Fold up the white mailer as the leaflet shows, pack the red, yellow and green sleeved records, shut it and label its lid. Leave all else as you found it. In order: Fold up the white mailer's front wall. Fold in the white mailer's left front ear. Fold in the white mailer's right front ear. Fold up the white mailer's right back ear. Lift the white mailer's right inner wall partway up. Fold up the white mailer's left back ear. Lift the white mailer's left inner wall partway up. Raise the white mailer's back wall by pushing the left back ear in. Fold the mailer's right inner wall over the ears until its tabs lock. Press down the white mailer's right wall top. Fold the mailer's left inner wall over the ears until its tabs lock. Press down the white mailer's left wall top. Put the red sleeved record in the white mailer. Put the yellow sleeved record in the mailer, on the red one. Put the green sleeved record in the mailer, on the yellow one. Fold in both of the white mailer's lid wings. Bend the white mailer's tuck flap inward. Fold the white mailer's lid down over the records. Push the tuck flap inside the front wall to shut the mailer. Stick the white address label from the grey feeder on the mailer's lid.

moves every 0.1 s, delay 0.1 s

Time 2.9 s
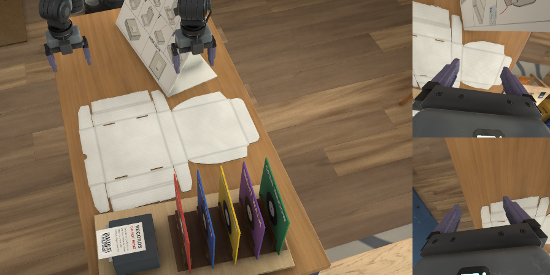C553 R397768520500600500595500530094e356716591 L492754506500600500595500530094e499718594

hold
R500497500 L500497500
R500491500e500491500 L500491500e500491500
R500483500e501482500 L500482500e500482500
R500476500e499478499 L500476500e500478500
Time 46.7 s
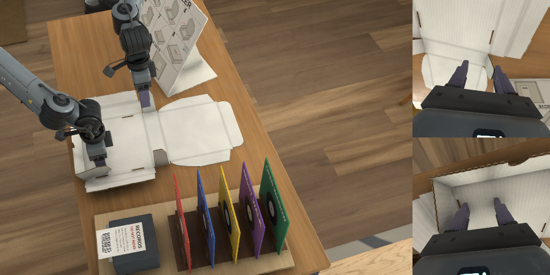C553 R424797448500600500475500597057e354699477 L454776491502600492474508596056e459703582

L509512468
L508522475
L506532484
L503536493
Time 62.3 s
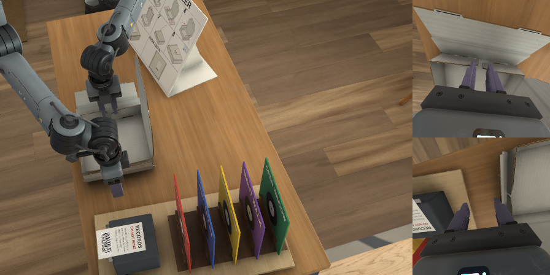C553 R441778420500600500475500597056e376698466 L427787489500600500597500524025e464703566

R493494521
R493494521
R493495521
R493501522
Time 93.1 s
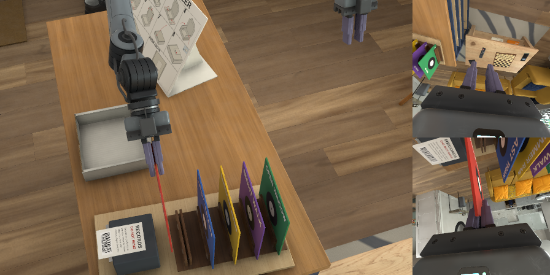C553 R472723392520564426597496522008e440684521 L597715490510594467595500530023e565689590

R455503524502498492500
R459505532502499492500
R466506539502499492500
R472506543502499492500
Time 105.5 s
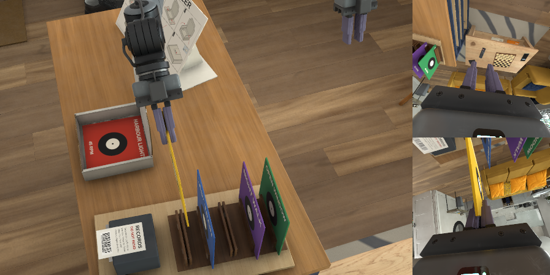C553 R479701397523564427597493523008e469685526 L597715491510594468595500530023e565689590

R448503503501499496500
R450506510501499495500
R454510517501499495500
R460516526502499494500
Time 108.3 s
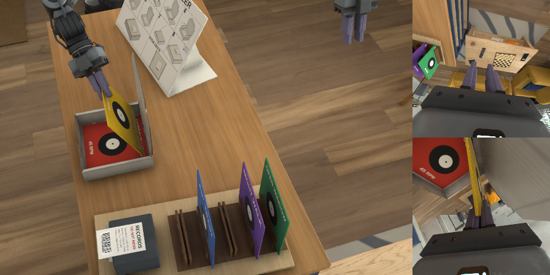C553 R434753472546558433588458523008e442684573 L597715490510594467595500530023e566689590

R505517501500500500540
R501508500500500500540
R500502500500500500540
R500500501501500500540
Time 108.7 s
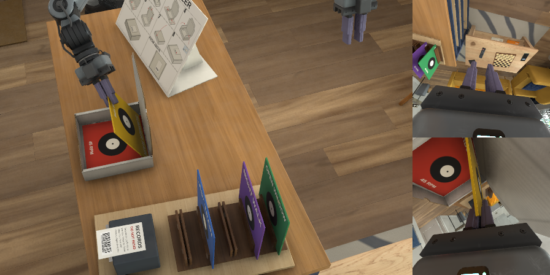C553 R436759472546558433588458523008e442685572 L597715490510594467595500530023e566689590

R500500501500500500540
R500500500500500500540
R500500500500500500536
hold
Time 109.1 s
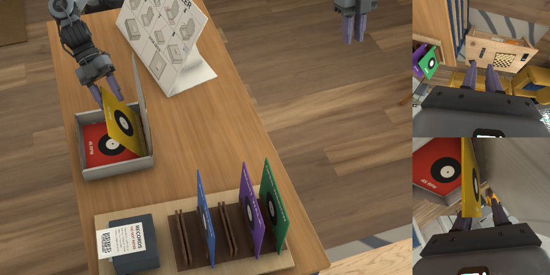C553 R436759472546558433588457523048e442685572 L597715490510594467595500530023e566689590

hold
hold
R499501499
R492509496500500501500
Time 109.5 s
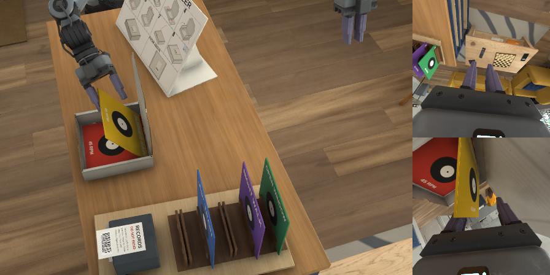C553 R436759472546558433588458523066e442685572 L597715490510594467595500530023e566689590

R484518493499500502500
R479522493499500505500
R478523494498500508500
R480524495498500510500e494501487
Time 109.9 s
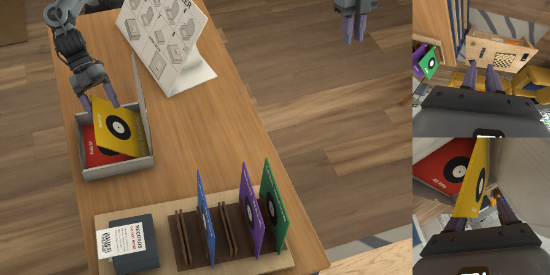C553 R428767470543560432590463524066e437686567 L597715490510594467595500530023e566689590

R482526496497500511500
R484527496497500512500
R486528497498500512500
R490525497498500510500
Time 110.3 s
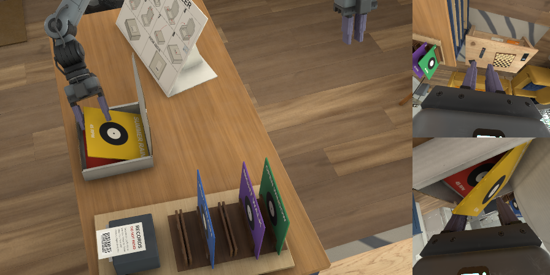C553 R421779468533563429594479525066e434686561 L597715490510594467595500530023e566689590

R493519498498501508500
R496507500499501505500
R499494500
R497480500
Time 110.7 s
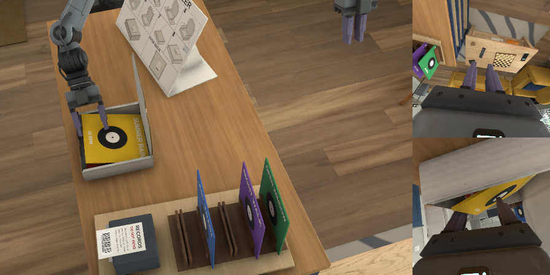C553 R418783467526564428596489525066e434686558 L597715490510594467595500530023e566689590

R496472499
R496480500
R499493499
hold
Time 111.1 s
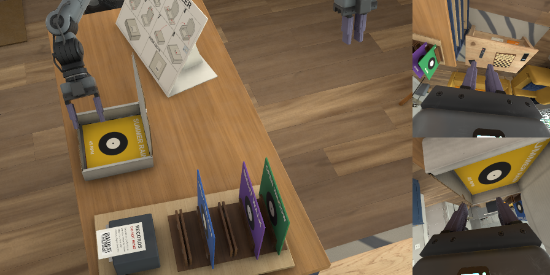C553 R417776467526564428596489525066e435686564 L597715490510594467595500530023e566689590

hold
R502482491500500500470
R505464481500500501500e512501507
R508463469e513503498
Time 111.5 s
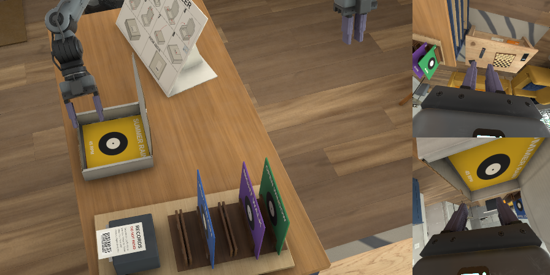C553 R417770464526564428596490525066e436686564 L597715491510594468595500530023e566689590

R511471460499501501500
R512475455499501502500
R514477455
R516479455499501502500
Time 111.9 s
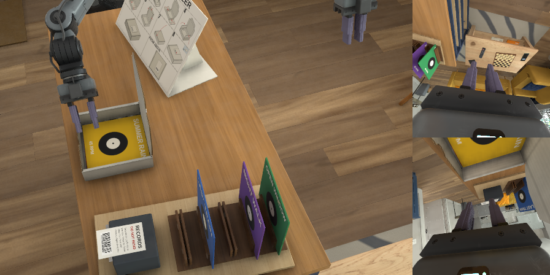C553 R422757447524564427597492524036e440687560 L597715490510594467595500530023e566689590

R518480455
R522482457500500501500e511503472
R523483457500500501500
R525485457500501501500
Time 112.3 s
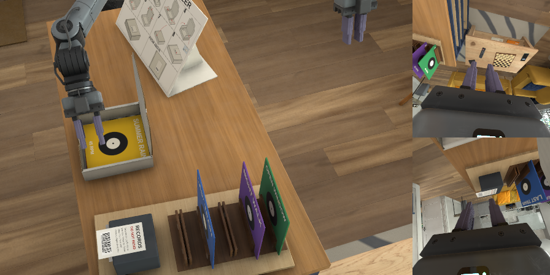C553 R431749427522564427597494524036e444689549 L597715490510594467595500530023e566689590

R526485458500501502500
R526485458
R527486458499501501500
R529486460499501501500
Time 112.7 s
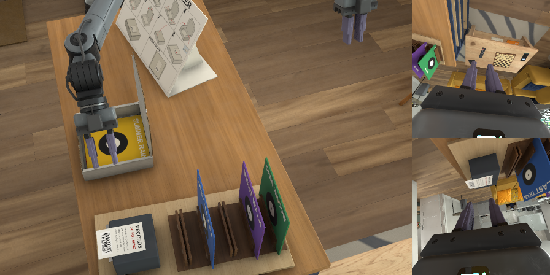C553 R442742408520565426597496523036e448689535 L597715490510594467595500530023e566689590

R534487464
R540490472500500501500
R546493482e524496488
R550496493500501501500
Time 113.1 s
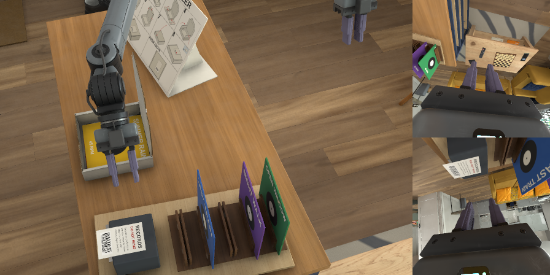C553 R458737394519564426597497522036e454686524 L597715490510594467595500530023e566689590

R552498500
R551500505
R551501507
R551502508
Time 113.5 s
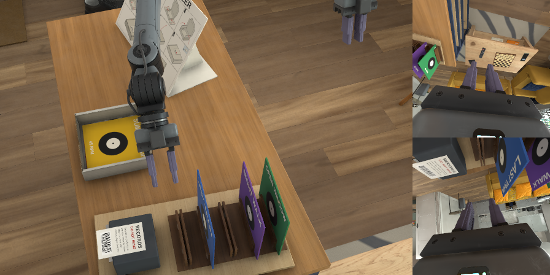C553 R481737394518565426598498521036e464686524 L597715490510594468595500530023e566689590

R552501508
R552501508500500501500
R552501508
R551501507e513495495
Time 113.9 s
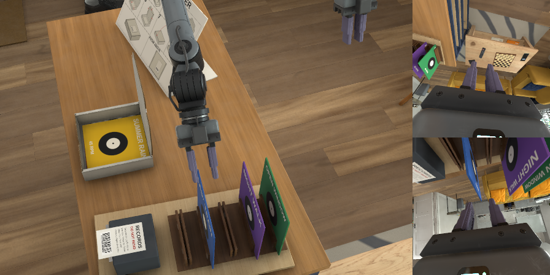C553 R507738398517565426598499521036e476684525 L597715490510594468595500530023e566689590

R551501507e507495490
R550502508e508493488
R552501508e513490486
R552502508500500501500e516488483
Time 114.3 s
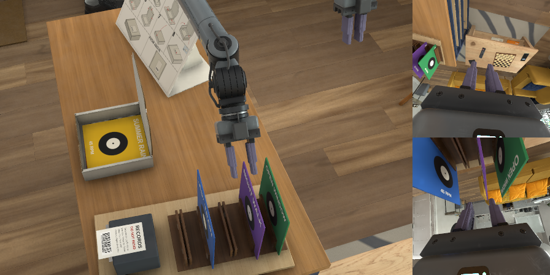C553 R526738401517565426598499521036e479682522 L597715490510594467595500530023e566689590

R548501507e518486483
R529500505e512490489
R509500502500500500500
hold
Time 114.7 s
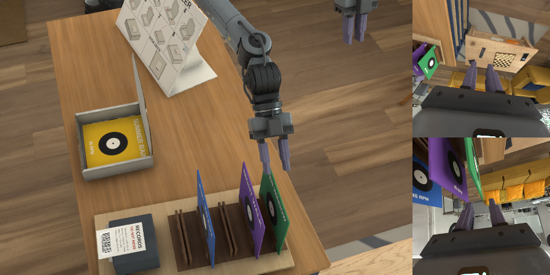C553 R543738404516565425598500521036e486676515 L597715490511594467595500530023e566689590

hold
R501519500
R501538500
R501536500
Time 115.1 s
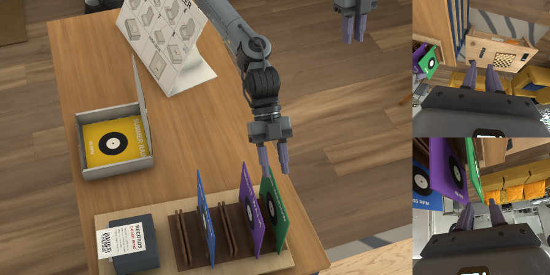C553 R542744404516565425598500521036e486675514 L597715490510594467595500530023e566689590

R501524500
R500513501
R500505501
hold
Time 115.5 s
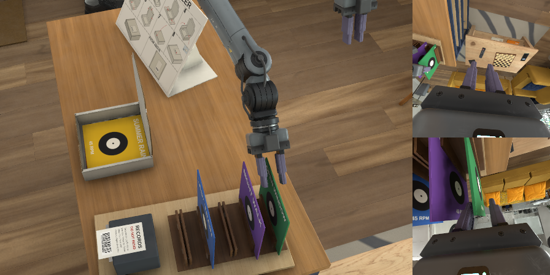C553 R543753404516564425598500521036e491669507 L597715490510594467595500530023e566689590

R500500500500500500464
hold
hold
hold
hold
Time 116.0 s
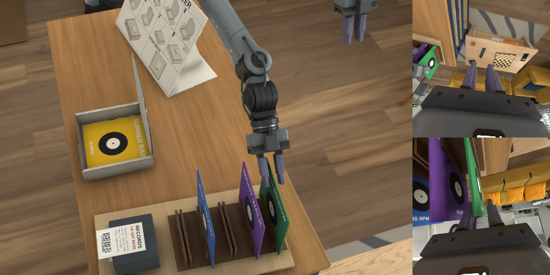C553 R543754404516564425598500521021e491669506 L597715490510594467595500530023e566689590

hold
hold
hold
R500484500
R500468500
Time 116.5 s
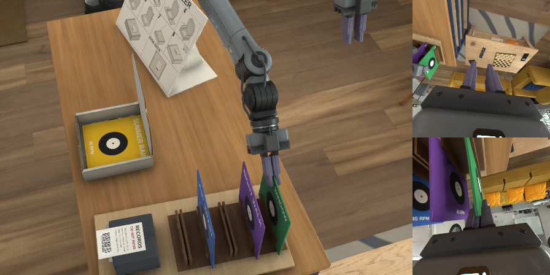C553 R542754404516564425598500521008e491669506 L597715490510594467595500530023e566689590

R500459500
R500454499
R500451499e485511508
R500451499e485507501
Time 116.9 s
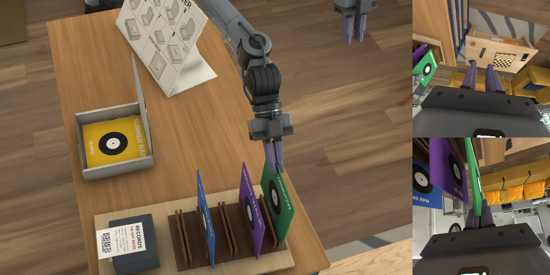C553 R542737404516565426598500521008e486677516 L597715490510594468595500530023e566689590

R499451498
R499450499
R494452498
R487454496
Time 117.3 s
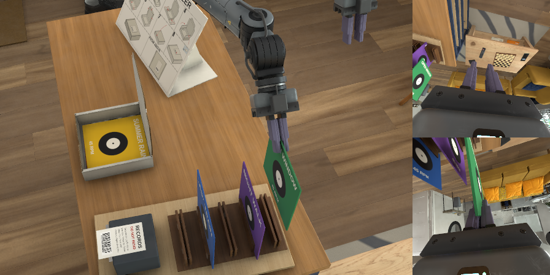C553 R542715404516565426598500521008e481679516 L597715490510594467595500530023e566689590

R476464495
R460482496500500499500
R449497497500499497500
R445502497500499497500
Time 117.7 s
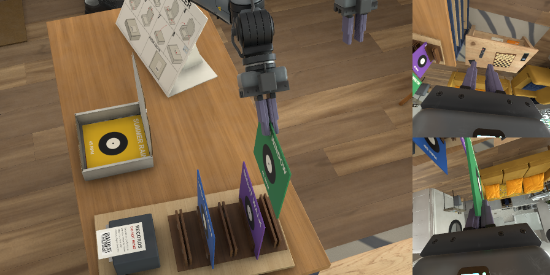C553 R531700402517565426598499521008e475681516 L597715490510594467595500530023e565689590

R445501497500499498500
R446500497500499498500
R446501497500500497500
R447501496501500497500
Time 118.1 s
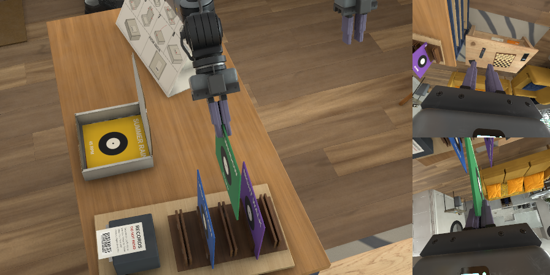C553 R507701401521564426597495523008e468685525 L597715490510594467595500530023e565689590

R447501496501499498500
R446501497500499498500
R446501498500500498500
R446501497501500498500
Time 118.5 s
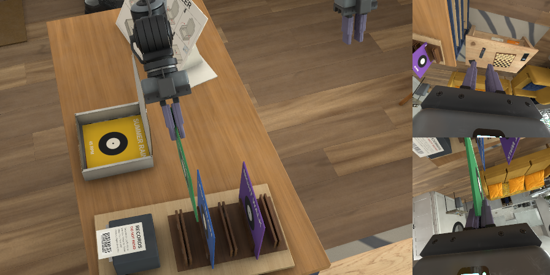C553 R484701400524564427597491524008e469686528 L597715490510594467595500530023e566689590

R446502499501499497500
R447505505501499496500
R451511514501499496500
R457516524501499495500
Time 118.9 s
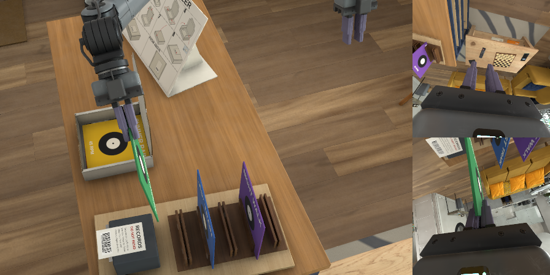C553 R460702400527564428596486524008e472683521 L597715490510594467595500530023e566689590

R466521533502500493500
R474525539502500493500
R479526542502500493500e482509515
R481526544502500493500e468515530
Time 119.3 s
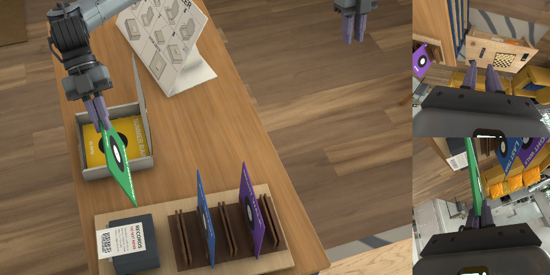C553 R444711414533562429594477524008e471682518 L597715490510594467595500530023e565689590

R482526545502499494500e463516542
R484526546502499494500e464512548
R487525547501500494500e467508552
R488524548501500495500e471503554
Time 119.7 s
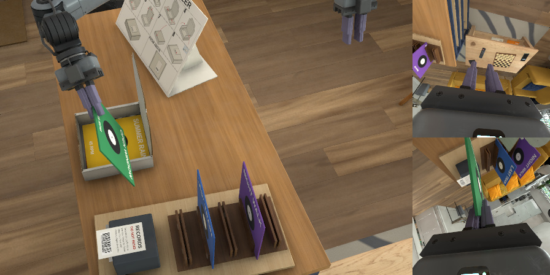C553 R437722433540561431591467523008e457689535 L597715490510594467595500530023e565689590

R489524548501500496500e473498554
R489523547501500497500e474494554
R490524548501500497500e474490553
R491523548500500497500e475485550
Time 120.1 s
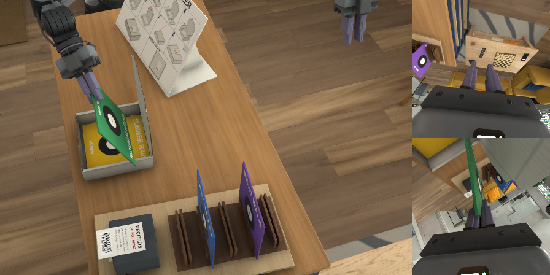C553 R432733454543559432589461523008e445688559 L597715490510594468595500530023e565689590

R492518539500500497500e480486538
R496509520e489492518
Re497498504
hold
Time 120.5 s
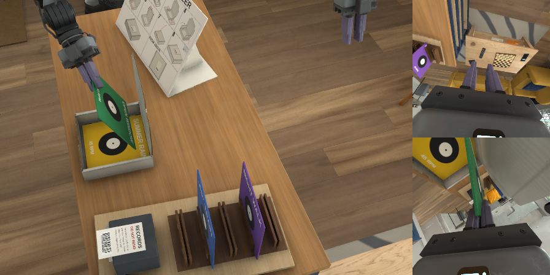C553 R428740470546558432588457523008e437683575 L597715491510594468595500530023e565689590

hold
R505515503
R511530505
R516534506
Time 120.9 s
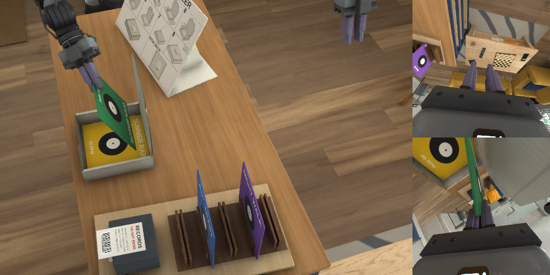C553 R429743470546558433588458523008e438683575 L597715490510594467595500530023e566689590

R516531505
R511524503
R505516501500499500540
R501508500500500500540
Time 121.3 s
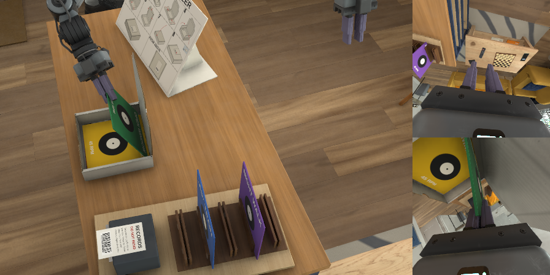C553 R436756472546558432588457523008e441684574 L597715491510594467595500530023e566689590

R500502500501500500540
R501501501501500500540
R500500500500500500540
R500499500500500500540
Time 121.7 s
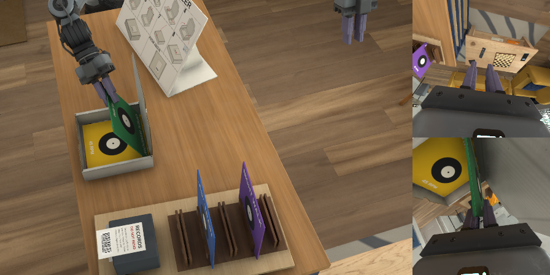C553 R436758472546558433588457523021e441684573 L597715490510594467595500530023e566689590

R500499500500500500531
hold
hold
hold
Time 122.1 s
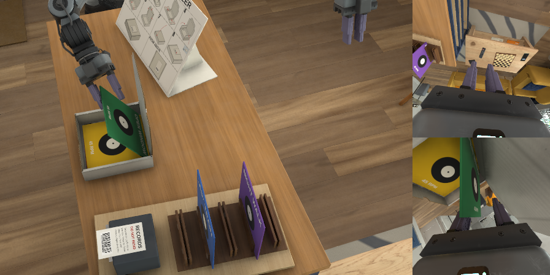C553 R436758472546558433588457523057e441684573 L597715490510594467595500530023e566689590

R499502500
R492510497500500501500
R483518493499500502500
R479521492498500505500
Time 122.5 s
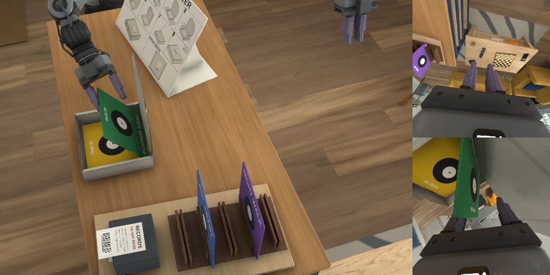C553 R434760472546559433588458523067e440685572 L597715491510594468595500530023e566689590

R479523494498500508500
R481525495498500510500
R482526495497500511500
R484527496497500512500e499502487
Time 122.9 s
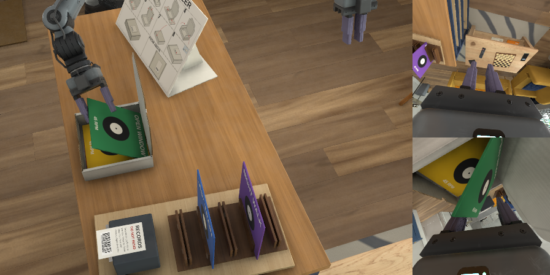C553 R425770469539561431592468524067e434685565 L597715491510594467595500530023e566689590

R486528497498500512500
R490525497498501510500
R493519498498501508500
R497507500499500505500
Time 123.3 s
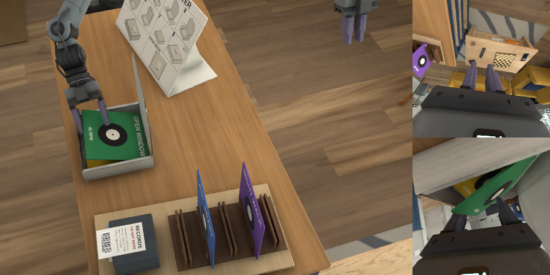C553 R419782467529563428596485525067e433686559 L597715490510594467595500530023e566689590

R498494500
R496480500
R496472499
R497480499
